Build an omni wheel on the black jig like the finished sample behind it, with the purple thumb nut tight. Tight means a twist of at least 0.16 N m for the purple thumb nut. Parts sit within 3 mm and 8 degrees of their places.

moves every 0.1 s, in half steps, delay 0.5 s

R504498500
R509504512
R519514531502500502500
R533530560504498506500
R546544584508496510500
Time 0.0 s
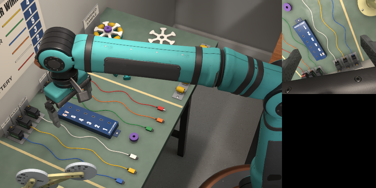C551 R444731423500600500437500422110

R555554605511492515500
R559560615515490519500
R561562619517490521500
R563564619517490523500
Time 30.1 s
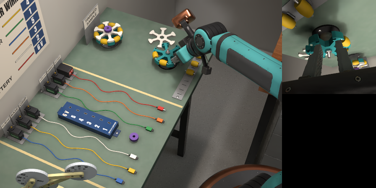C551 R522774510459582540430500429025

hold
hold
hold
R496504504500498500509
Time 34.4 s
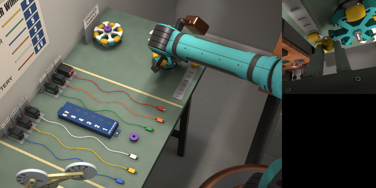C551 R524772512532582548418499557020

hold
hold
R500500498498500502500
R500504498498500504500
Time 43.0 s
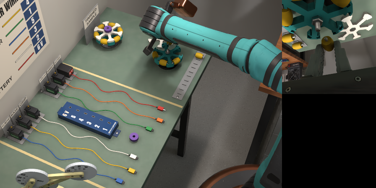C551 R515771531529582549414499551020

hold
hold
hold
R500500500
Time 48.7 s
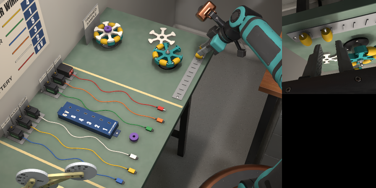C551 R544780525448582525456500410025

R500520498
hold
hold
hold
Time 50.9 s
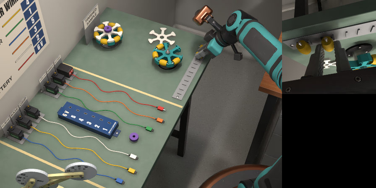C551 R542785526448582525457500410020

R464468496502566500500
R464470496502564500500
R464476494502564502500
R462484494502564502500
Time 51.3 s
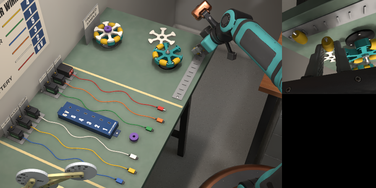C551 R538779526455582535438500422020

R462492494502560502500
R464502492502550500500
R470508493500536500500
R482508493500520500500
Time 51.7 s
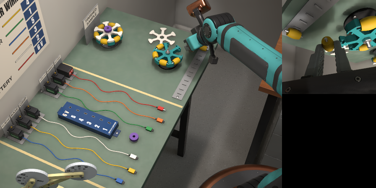C551 R532774526472582550414500450020

hold
hold
hold
hold
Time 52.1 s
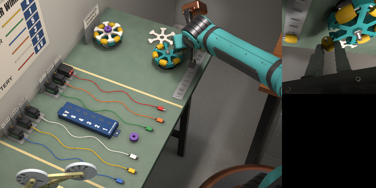C551 R526773525489582557402500480020

R500500500500502500500
R500502500498502500500
R502506498496502500500
R502508498496502500500
R502510498
R500512498
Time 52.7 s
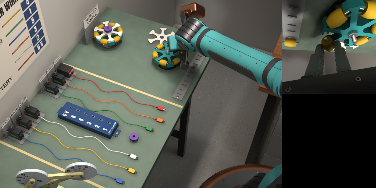C551 R524774524492582557401500486020

R500512498
R500510498
R502508498
R502498498
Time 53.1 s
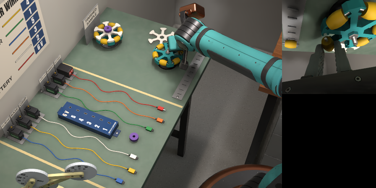C551 R524775524493582556401500487020

hold
hold
hold
hold
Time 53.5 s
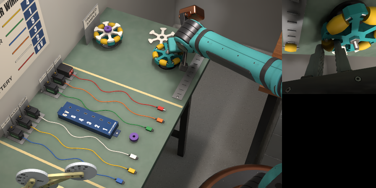C551 R524778524493583556401500487020

hold
R500496500
R500490498
R500484498
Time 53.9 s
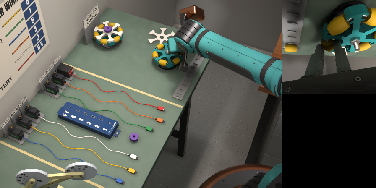C551 R524778524493583556401500487020

R500478498
R502478498
R502484498
hold
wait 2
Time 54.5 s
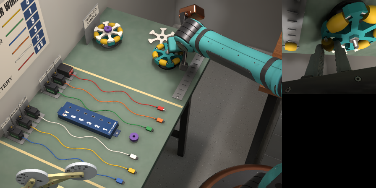C551 R524776524493583556401500487020

hold
R500500498
R500504498500502500500
R500508498
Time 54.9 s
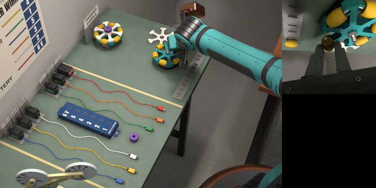C551 R524774524493583556401500487020

R502510498502502500500
R502512498
R502512498
R502510500
R500510500
R500508500
R500504498
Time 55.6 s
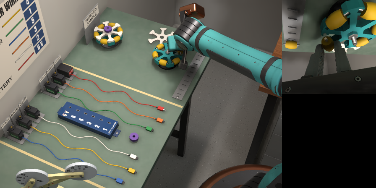C551 R524775524493583556401500488020

hold
hold
hold
hold
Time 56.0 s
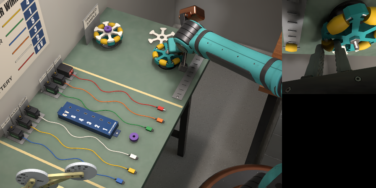C551 R524778524494582556401500488020

R502498498500500500510
R502498498500500500505
hold
hold
R500488498
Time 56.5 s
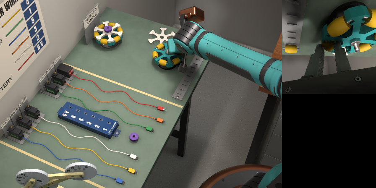C551 R524778524494582557401500488020

R500472498
R506458502500494500500
R518456509500484500500
R529466513500468500500
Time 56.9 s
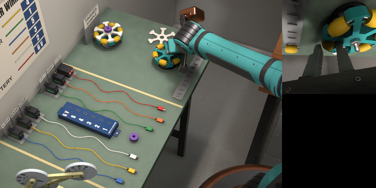C551 R524778524494582556401500488025

R541482518500454500500
R545494522500446502500
R549504524502442502500
R549510522502440502500
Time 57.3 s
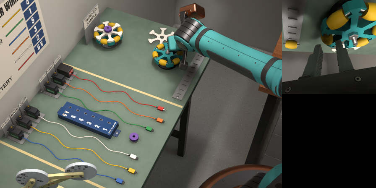C551 R524774524493582556401500487025

R549512522504440502500
R549514520504438500500
R551520520502434500500
R555524521502430500500
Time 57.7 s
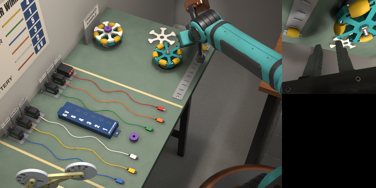C551 R531772527479583552407500462025

R553524518502438502500
R549524516502452502500
R536516512500470502500
R520510505500484500500
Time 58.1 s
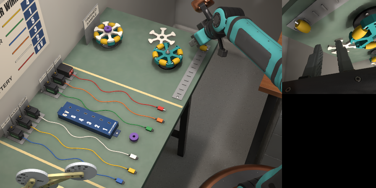C551 R538774531462582542426500433025

hold
hold
R502498498
hold
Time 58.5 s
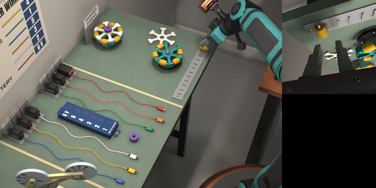C551 R547779535449581528452500412025

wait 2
R494504504500500500509
R488512507
R488524507500498500500
R492532502
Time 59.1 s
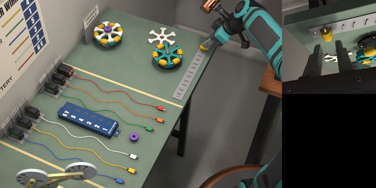C551 R549780535448582526456500410025

R498528498
R500520498
R500510498
hold
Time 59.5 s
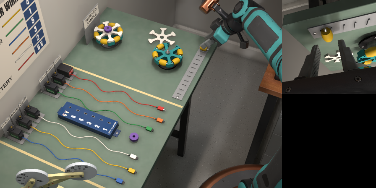C551 R547781536448582525456500410034

hold
hold
hold
R502498498500500500466
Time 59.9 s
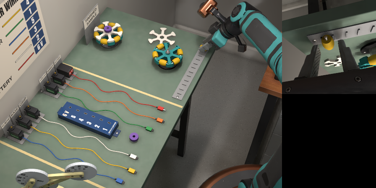C551 R547786537448582525457500410034

hold
hold
hold
R500492498
R500480498
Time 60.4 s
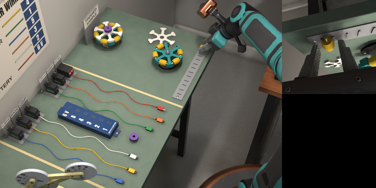C551 R547786536448582525457500410031

R496468498
R486460495
R468452495
R444446491500498500500
R420444488500496500500
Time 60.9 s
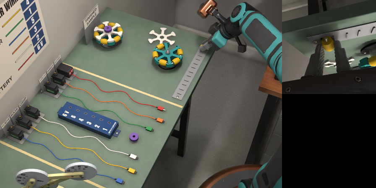C551 R547786536448582525457500410020

R401452483
R391464483500496502500
R393480483502496502500
R408496488502496502500
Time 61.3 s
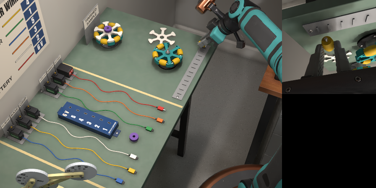C551 R544780536448582525457500410020

R432510493
R460514496500498502500
R480512497
hold
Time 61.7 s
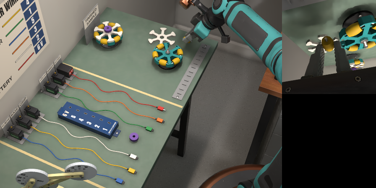C551 R528772534448582524458500409019

hold
hold
hold
R502498498500500498500
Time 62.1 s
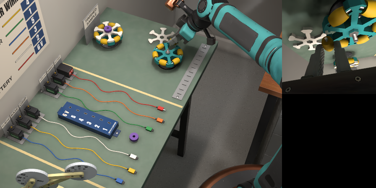C551 R517774533447582523460500408019

R502502498498502496500
R502506498
R502510498
R502510498
R502510498
R502510498
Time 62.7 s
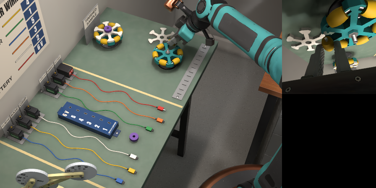C551 R516774532447582523460500408019

R500510498500500498500
R500508498
hold
hold
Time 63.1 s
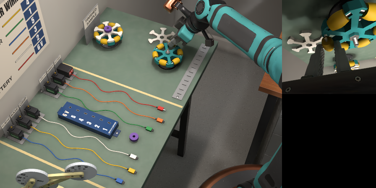C551 R516776532449583523459500409019

hold
R502498498
hold
hold
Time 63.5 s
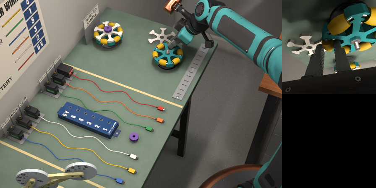C551 R516778532449583523459500409019

R500498498500500500510
R500498498500500500505
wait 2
R502488498
R502472498
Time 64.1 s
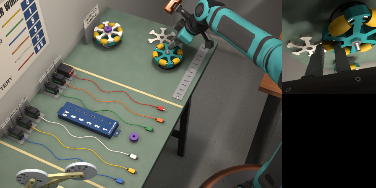C551 R517779533449583523459500409020

R500460504500502500500
R495458514500506498500
R488470534498512496500
R479488557496520494500
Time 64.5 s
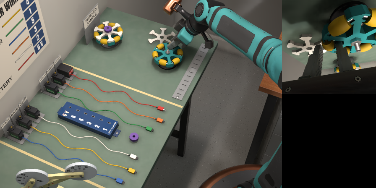C551 R516779532449583523459500409024

R475508575494528492500
R474528581492532490500
R479536571494528490500
R485534555496520494500
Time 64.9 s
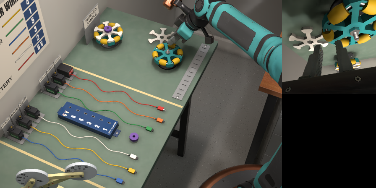C551 R516773534450584523458500409024

R492524536498512496500
R495512518
hold
hold
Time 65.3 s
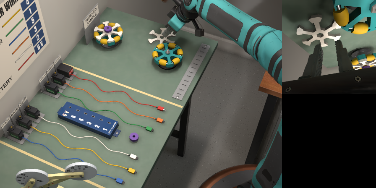C551 R512775546459587527444499417024

hold
hold
R496504502500500500540
R490510508500500500540
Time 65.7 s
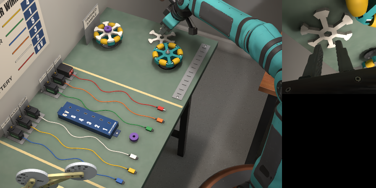C551 R510779552463588529439500421024

R485516511500500500540
R483518513502500500540
R483518511502500500540
R483516511
R483516511
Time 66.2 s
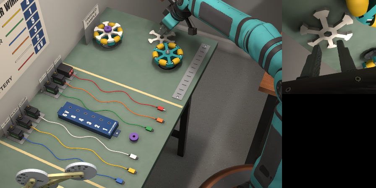C551 R510780552463588529439500421040

R483516511
R488518507
R494518504
R498516500
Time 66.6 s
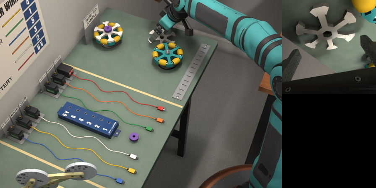C551 R507783555463588529439500421110

R500512498
hold
hold
hold
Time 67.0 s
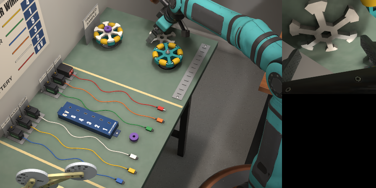C551 R504786557463588529439500421110

R500498498
hold
hold
R500498498500500500460
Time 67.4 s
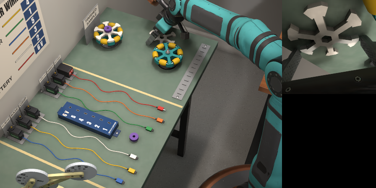C551 R504789557463588529439500421110

R500498498500500500460
R500496498500500500460
R500496498500500500490
R500492498500500500490
R502484496500500500490
R500470496
R498452496500498500500
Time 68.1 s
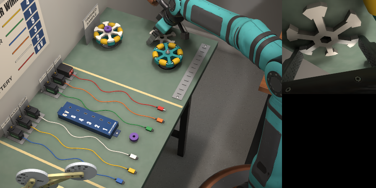C551 R504789557463588529439500421102

R496434494500494500500
R497420488500488500500
R497418472500486500500
R500428448500484500500
R506444418500482500500
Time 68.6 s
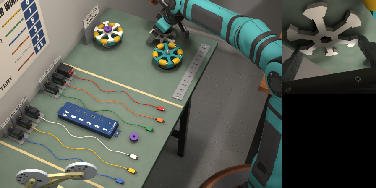C551 R504787557463588529439500421102

R511458390500480500500
R514472376500478500500
R514486374500478500500
R513504392500482500500
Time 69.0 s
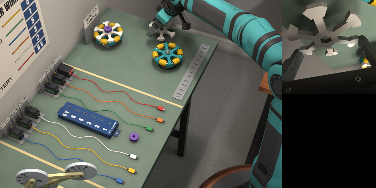C551 R504776555462588527443500418102

R512516418498488500500
R508520448498492500500
hold
hold
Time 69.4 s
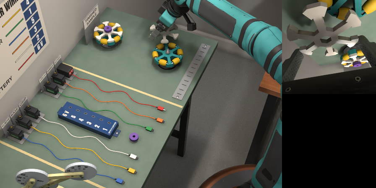C551 R505768540459588523452501412102

hold
hold
hold
R500500498
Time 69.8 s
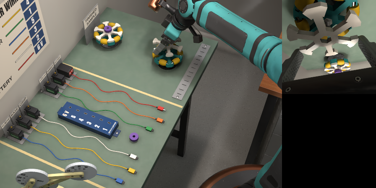C551 R507770525457588520459501409102

R500504498
R500510498
R500512498
R500512498
R502512498
R502512498
